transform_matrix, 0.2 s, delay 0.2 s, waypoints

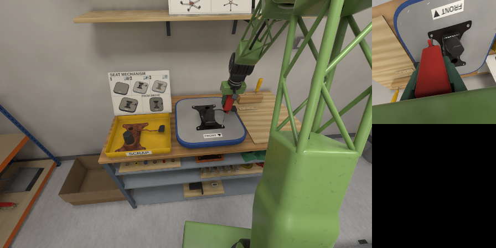R 727 53 1038, 19 5 -98, -22 97 0, 41. Base. Camera 22 204 1534, 72 8 -69, 11 -99 0
matrix: -0.955 -0.225 0.194 0.727 -0.220 0.974 0.046 0.053 -0.200 0.001 -0.980 1.038; gripper: 0.041
base: 0.000 0.000 0.000

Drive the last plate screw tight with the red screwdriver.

matrix: -0.955 -0.225 0.194 0.727 -0.220 0.974 0.046 0.053 -0.200 0.001 -0.980 1.024; gripper: 0.032
base: 0.000 0.001 0.001
